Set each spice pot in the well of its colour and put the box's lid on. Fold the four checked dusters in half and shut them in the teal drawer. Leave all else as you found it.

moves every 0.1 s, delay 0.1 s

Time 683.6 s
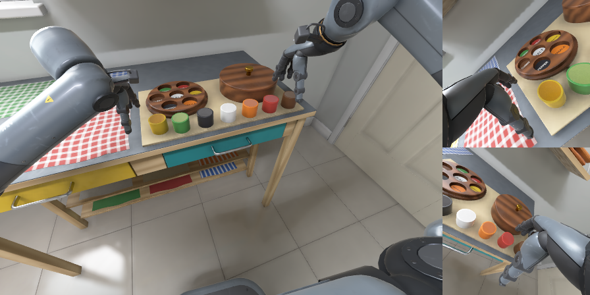C547 R546558364500600501479499598096t517487622i529606624m506607625r482607621e613548288 L436577354500600499520499402096t517513622i529394623m506393625r482393621e387568269 E488547

hold
E509499
E533497
E566494
E599491
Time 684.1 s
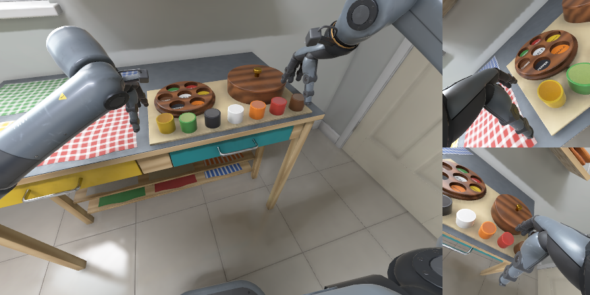C546 R556558360500600501487499599096t517487622i529606624m506607625r482607621e617548280 L445577358500600499513499401096t517513622i529394623m506393625r482393621e390568277 E492546

E622489
E632488
E627489
E606490
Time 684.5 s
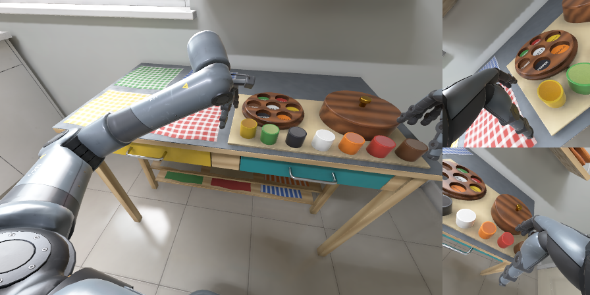C544 R613559315500600501537499593096t517487622i529606624m506607625r482607621e626549214 L516578368500600500462499407096t517513622i529394623m506393625r482393621e427569324 E521544

E573493
hold
hold
hold
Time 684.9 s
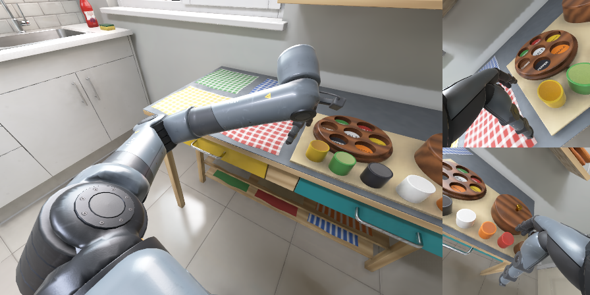C542 R634560275500600501564499577096t517487622i529606624m506607625r482607621e616549175 L558578355499600500436499423096t517513622i529394623m506393625r482393621e460570342 E539542

hold
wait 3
E492501
E469503
E436505
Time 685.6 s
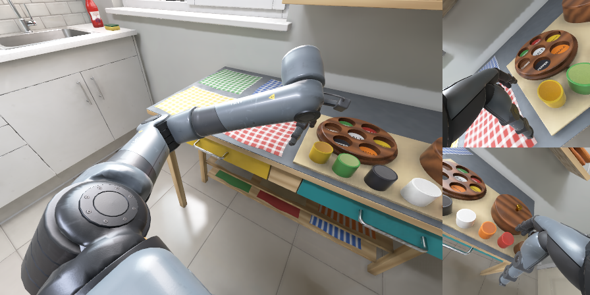C542 R634560275500600501564499577096t517487622i529606624m506607625r482607621e615549175 L558578355499600500435499424096t517513622i529394623m506393625r482393621e460570342 E540542

E405507
E387508
E386508
E404507
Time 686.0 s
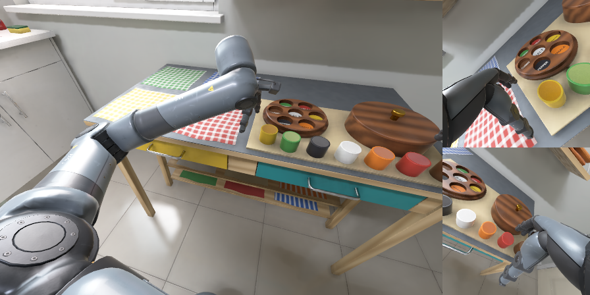C543 R611559318500600501535499594096t517487622i529606624m506607625r482607621e627549217 L512578368500600500465499406096t517513622i529394623m506393625r482393621e425569322 E520543

E436505
hold
hold
hold
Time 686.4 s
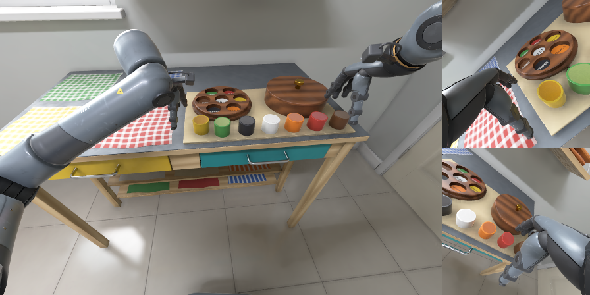C545 R575559350500600501502499600096t517487622i529606624m506607625r482607621e624548260 L466577365500600499498499400096t517513622i529394623m506393625r482393621e398569293 E501545

hold
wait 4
Rr501485501
Rr504457493
Rr505438466
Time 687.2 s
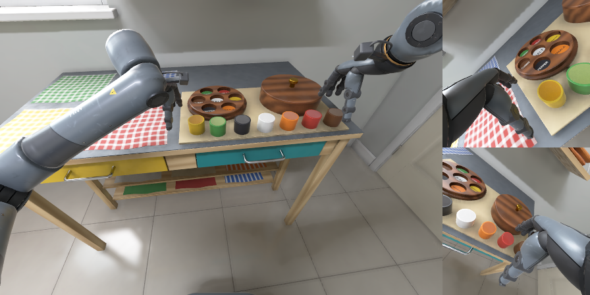C545 R573559351500600501501499600096t517487622i529606624m506607625r482603622e623548262 L464577364500600499499499400096t517513622i529394623m506393625r482393621e397569291 E500545

Rr503451449
Rr501477458
hold
Rr500499493
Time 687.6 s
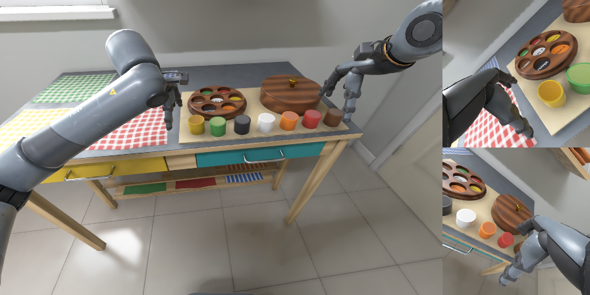C545 R573559351500600501501499600096t517487622i529606624m506607625r487540575e623548262 L464577364500600499499499400096t517513622i529394623m506393625r482393621e397569291 E500545

R499500500t500501501i500499501m500498500r500501495
R492500501t500507502i499493501m500493500 L495496500500501500500
R483501502500499500500t500511502i499489501m500488500 L488491499500502500500
R474502503500498500500t500510501i499486500m500488500 L481487499500503500500
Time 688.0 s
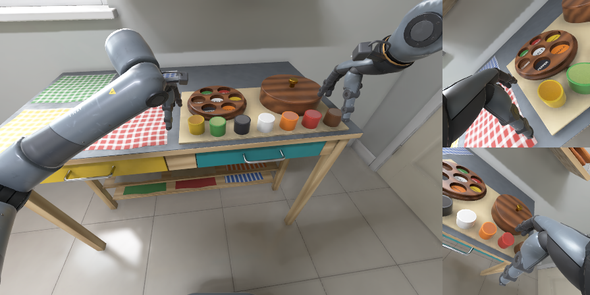C545 R572559351500600501501499600096t517489622i529603624m506604625r487540567e623548263 L463576364500600499499499400096t517513622i529394623m506393625r482393621e397569291 E500545

R467503503500498500500t500511500i499490500m500488500 L477484499500504500500
R463503504500498500500t500505500m500495500 L473482500500505500500
R460503504500497500500t500504500i500498500m500496500 L470483500500505500500
R459503505500497500500t500503500i500498500m500499500 L468486501500507500500
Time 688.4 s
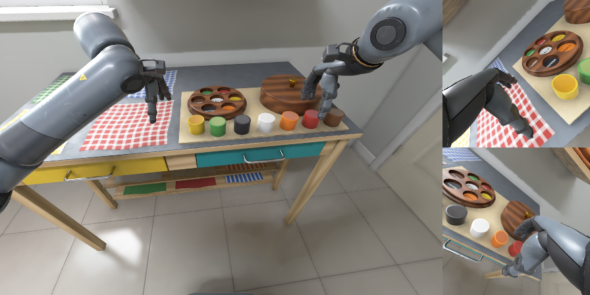C545 R559560353500600500498500600071t517502624i527589625m506590625r487540566e619550273 L453570364500600500493500400096t517513622i529394623m506393625r482393621e392566287 E500545

R460503505500497500500t500510500i500494500m500495499r500500499 L468489502500510500500
R460503505500497500500t500502500i500500501m500499500r500500501 L467492503500511500500
R461505504500497500500i500501500r500500501 L467493504500510500500
R461508505i500503500e476507525 L466493504500510500500
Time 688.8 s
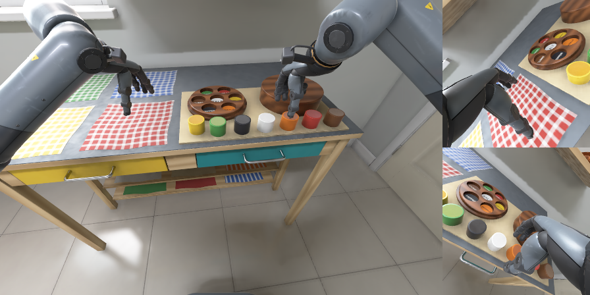C545 R541562355500600500493500600061t517508624i527585625m506587624r487540566e610552285 L440565365500600500479500402096t517513622i529394623m506393625r482393621e386564281 E500545

R462510506500498500500 L466493504500510500500
R464511506 L468494504500509500500
R468511505501498500500 L472495503500509500500
R476509503 L478496502500507500500
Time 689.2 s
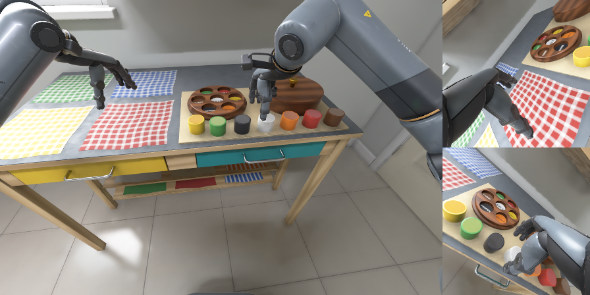C545 R525565358500600499490501600066t517506624i527588625m506588625r487540567e600553296 L425562367500600500465500406096t517513622i529394623m506393625r482393621e383562277 E500545

R482506503 L484496501500505500500
R490503502500499501500 L491498501
hold
hold
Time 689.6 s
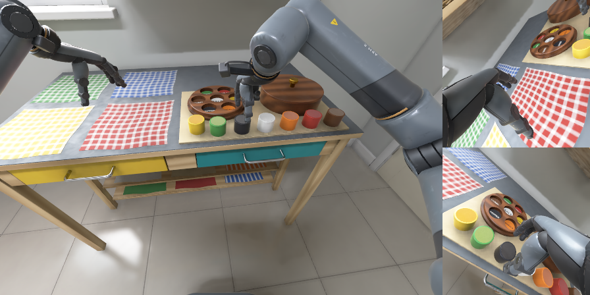C545 R516568359500600500488500599066t517506624i527588625m506588625r487540567e595554299 L418561368500600500457500410096t517513622i529394623m506393625r482393621e383562276 E500545

hold
R501504500
R500508501
R500512502
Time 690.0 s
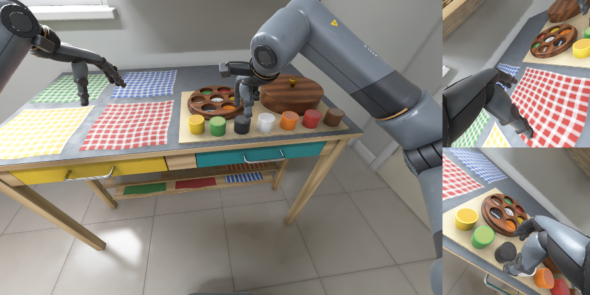C545 R516569359500600500488500599066t517506624i527588625m506588625r487540567e595554299 L418561368500600500457500410096t517513622i529394623m506393625r482393621e383562276 E500545

R500514502
R501515501
R501515501
R500512500500501500500
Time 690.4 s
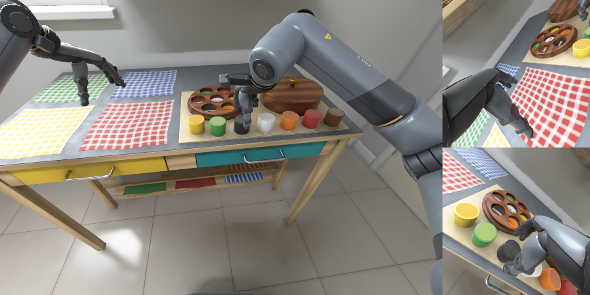C545 R517575360500600500488500599066t517506624i527588625m506588625r487540567e596557298 L418561368500600500457500410096t517513622i529394623m506393625r482393621e383562276 E500545

R500507500
R500503500
hold
hold
